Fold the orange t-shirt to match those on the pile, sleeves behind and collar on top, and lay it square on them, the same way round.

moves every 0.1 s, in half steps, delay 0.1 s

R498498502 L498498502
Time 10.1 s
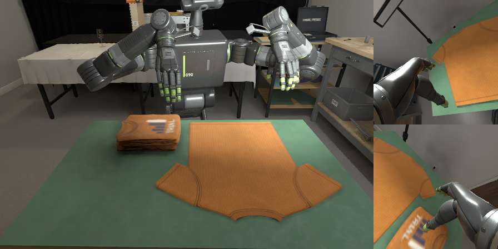C531 R490569428500600500516500401096t515488623i521606624m504606625r487607622l472604602e417560451 L582569451500600500484500599096t515512623i521394624m504394625r487393622l472396602e636568499

B502504497
B506514490
B512528481
B518541473
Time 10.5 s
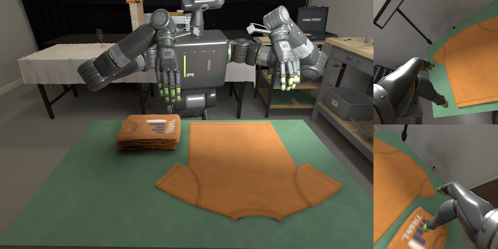C531 R490568428500600500514500401096t515488623i521606624m504606625r487607622l472604602e419560451 L582569449501600500486500599096t515512623i521394624m504394625r487393622l472396602e638568497

B522549467
B524553464
B523552465
B521548468
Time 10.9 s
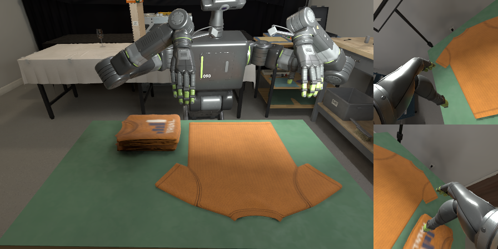C531 R503568423500600500504500400096t515488623i521606624m504606625r487607622l472604602e432560454 L597570435500600500496500600096t515512623i521394624m504394625r487393622l472396602e654569479

B517538474
B512528481
B506514490
hold
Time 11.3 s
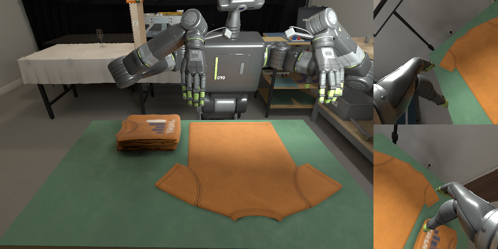C531 R510569419500600500497500400096t515488623i521606624m504606625r487607622l472604602e442560456 L605570424500600500503500600096t515512623i521394624m504394625r487393622l472396602e665568462

hold
hold
hold
hold
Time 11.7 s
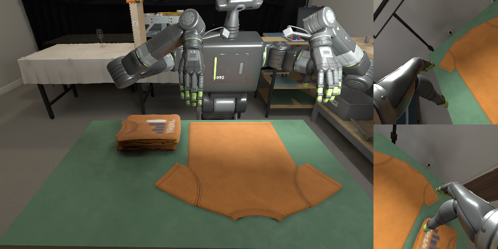C531 R508568420500600500497500400096t515488623i521606624m504606625r487607622l472604602e442560456 L603569425500600500503500600096t515512623i521394624m504394625r487393622l472396602e666568461

hold
hold
hold
R493500497500506500500t500501500i500499500m500499500r500499500 L487500505500506500500t500499500i500501500m500501500r500501500e502492502
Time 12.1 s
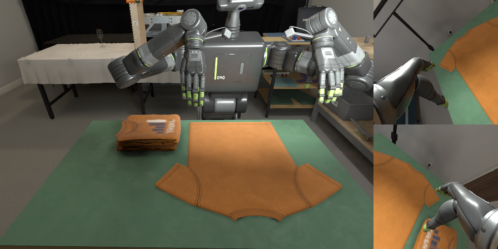C531 R509569420500600500497500400096t515488623i521606624m504606625r487607622l472604602e443560456 L604570425500600500503500600096t515512623i521394624m504394625r487393622l472396602e666568462

R490502490500512500500t500502501i500498501m500498500r500498500l500499501e496490503 L475502509500510500500t500498501i500502501m500502500r500502500l500501501e502482502
R488504484500518500500t500505502i500497501e495484505 L466504511500514500500t500495502i500503501e500478498
R486504482500520500500t500502501m500497500r500498500l500498501e495482505 L462502512500516500500t500498501m500503500r500503500l500502501e497478496
R484504481500520500500e495480507 L456504515500518500500e497478495
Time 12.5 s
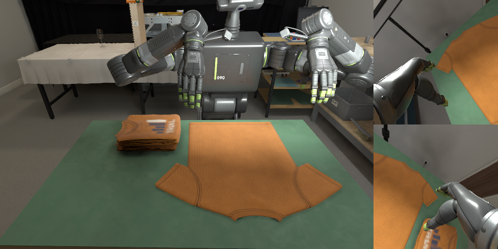C531 R507569417500600501488501401096t515491624i521603625m504605625r488605622l472603603e442558456 L599570426500600500511500599096t515509624i521397625m504396625r488395622l472397603e666566461

R481506479498522500500t500501500i500498500m500498500r500498500e493476508 L454506516500518500500t500499500i500502500m500502500r500502500e494478493
R483506477498524500500t500503501i500498501r500498500l500499501e495474507 L452510516500520500500t500496501i500502501r500502500l500501501e492480491
R483508477500526500500t500509502i500495501m500498500r500496500l500497502e499474504 L448510517500522502500t500491502i500505501m500502500r500504500l500503502e490482490
R481510475500528500500t500502500i500499500m500499500l500499501e501474504 L447510519498524502500t500498500i500501500m500501500r500503500l500501501e485490485
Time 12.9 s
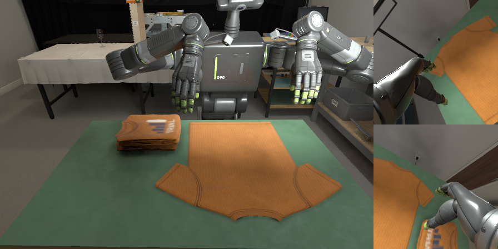C531 R504571412500600500472500404093t515493625i521601626m504602625r488602622l472602604e441553457 L590572429501600500524499597093t515506625i521399626m504398625r488398622l472398604e665561460

R481514475500530500500t500508501i500496500m500498500r500496500l500497502e502476502 L443512522498524500500t500493501i500504501m500502500r500504500l500504502
R480514474498532500500t500497499i500501499m500498500r500498500l500499501e504474501 L441514523500526500500t500503499i500499499m500502500r500502500l500501501
R480516474498532500500t500501500i500499500r500496500l500496502e508478498 L437516523500528500500t500499500i500501500r500504500l500503502
R480518474498534500500t500512501i500494501m500495500e511480496 L437518523500528500500t500489501i500506500m500504500
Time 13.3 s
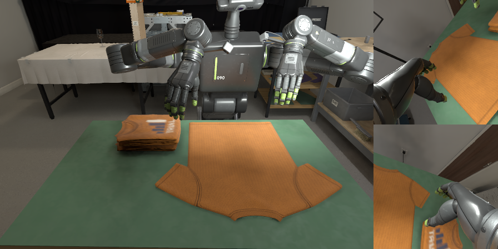C531 R500574407500600500452500412086t515498625i521598626m504600625r488598622l472599605e442548458 L578575433500600500541500591086t515502625i521402626m504400625r488402622l472402606e660560455

R480520474500536500500t500502499i500496500r500496500l500497501e515480493 L436520526500530502500t500498499i500502499m500505500r500505500l500503502
R480520472500536500500t500500499m500495500r500497500l500498501e517478492 L436522526500530502500i500502499m500505500l500502501
R480522472500536500500t500496498i500499499m500495500r500495500l500497501e520480490 L434524528500532500500t500503498i500502499m500505500r500505500l500503501
R480524474498538500500t500501499i500497499m500495500e520482490 L432524529500532500500t500498499i500505500m500505500
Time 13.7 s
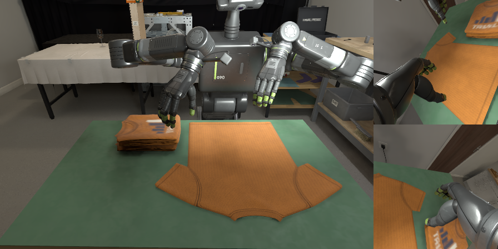C531 R496579400500600501431501427078t515501625i521593626m504595625r488594622l472595607e444544457 L564580438500600500560500580079t515499625i521406625m504405625r488407621l472405607e652562449

R481526475498538500500t500504500i500496500m500495500r500495500e522482489 L435526530500530500500t500495500i500503500m500502500r500504500l500504502
R482526475500538500500t500503500i500499500m500499500l501497501e526486486 L435526530500532502500t500483500i500509501m500505500r500503500l500503501
R482528475500538500500t500511501i500495501m500497500r500495500l501495501e529488484 L435528532500532502500t500495500i500505500r500505500l500505501
R482528475500538500500t500502500i500498500r500498500e531488483 L437528530500532502500t500498500i500505500m500505500
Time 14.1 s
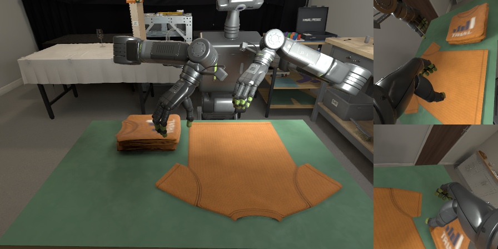C531 R492585395500600501414501449071t515504624i521590625m504590625r488588622l472591608e449540455 L551586443501600500576499565063t515489624i521413626m504410625r488412621l472411609e642566443

R483530477498538500500t500504500i500496500m500495500r500495500l500495501e530488486 L437530530498530500500t500501500i500503500m500505500r500505500l500501499
R485528479498538500500t500502499i500497499m500495500r500497500e535490482 L439528531498530500500i500503500m500505500l500499499
R488528480500536500500t500503500i500496500m500495500r500495500l500496500e535494482 L440530533500530500500t500495500m500501500r500504500l499501498
R488528482500536500500t500503500i500495500m500495500e537496482 L443530530500530502500t501483498i500508499m500503499l499500498
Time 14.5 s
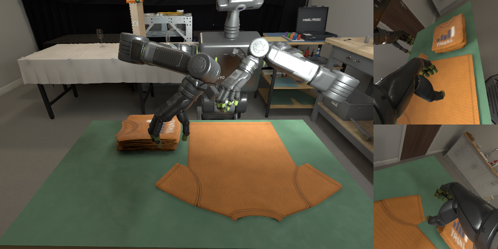C531 R488591389500600500403500474060t515510624i521585625m504585625r488584622l473586609e455538451 L537592449501600500589499546057t515489624i521417626m504416625r488417621l473417611e631570439

R488530482500536500500t500507500m500498500r500497500l500497500e539496482 L445530530500526502500t500497500i500504500m500505500r500504500l499497498
R488530482500534502500t500501500i500498500m500498500e541500481 L447530530500524502500m500505500l500501499
R490532484500532502500t500503500i500498500m500498500r500497500l500498500e537510482 L449532531500522500500t499504501i500501501m500504501r500503500l500503500
R491532486498532500500t500512498i500492499m500495499e533518481 L453532530498522500500t500497500i500502500m500499500
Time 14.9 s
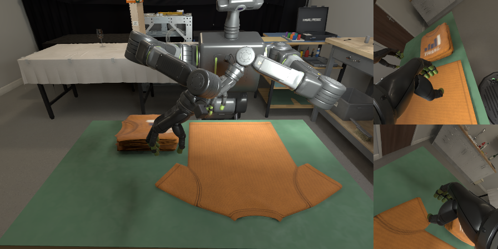C531 R485598385500600501400500499052t515514624i521581625m504582625r488580622l473582609e463537448 L526599455501600500596499529047t515483624i521422625m504421625r488421622l472417609e621575437

R491534488498532500500t500503500i500496500m500496500r500497500l500498500e531524481 L455534530500522500500t500490499i500505499m500500499r500503500l500504500
R494534489500530500500t500505500i500497500 L459532527500520502500t500499500i500502500m500501500
R494532489500526500500t500496501r500498500l500498500 L463530526500518502500t500495499i500504499m500504500r500503500l500503500
R496530491500524500500m500498500 L465530526500516502500t500503501i500500501m500501501
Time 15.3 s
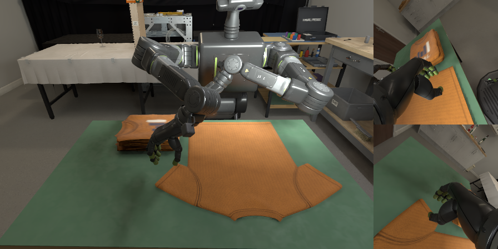C531 R483606382500600500402500521042t515520624i521576625m504577625r488577622l473580609e469542444 L517606461501600500599499514040t515478624i521425625m504421625r488424622l472422609e611579436

R494530493500524500500t500499500i500499500r500498500l500498500 L466528524500516500500t500501500i500501500m500505500r500502500l500502500
R497526495500522500500t500504500i500498500m500499500 L470526523500514500500t500498500i500501500m500501500
R497524495498520500500t500501500m500498500l500498500 L474524520500514502500t500499500m500502500r500502500l500502500
R499522496498518500500t500503500m500499500 L477522519498512502500t500499500
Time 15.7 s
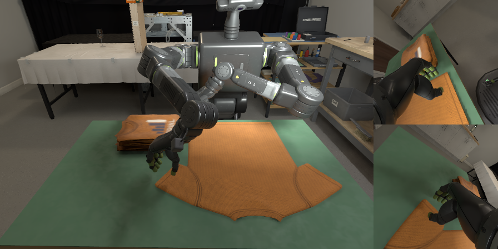C531 R482612380500600500407500537040t515520624i521575625m504576625r488576622l473578609e474548441 L510612465501600500600499503037t515478624i521427625m504425625r488426622l472424609e605583437

R499518496500514500500t500499500m500499500 L481518516498510500500t500495499i500504500m500502500
R500510500500508500500t500499500 L490510510500506500500t499500500i500499500m500501500
L497502505t500502500i500499500m500502500
hold
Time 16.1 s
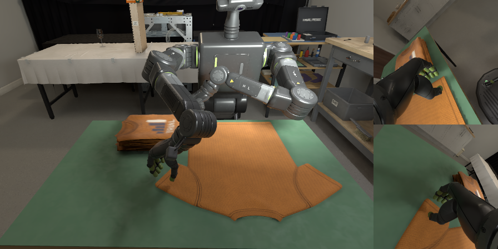C531 R482616379501600500410500545040t515520624i521574625m504575625r488575622l473577609e477552440 L506616467501600500600499497033t515476624i521429625m504426625r488427622l472425609e601585438

hold
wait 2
R502496502 L502496502
R502494502
L505496503
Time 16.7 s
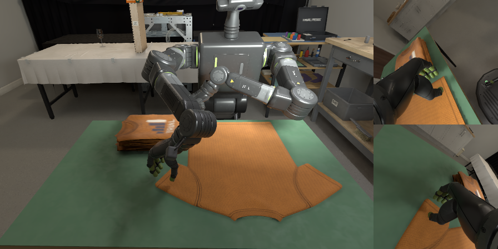C531 R482616379500600500410500544040t515520624i521574625m504575625r488575622l473577609e477552440 L506615467500600500600500497036t515479624i521427625m504427625r488427622l472425609e601586438

hold
hold
hold
R503500504 L500500500
R503504505 L500504500t500499500i500501500m500501500r500501500
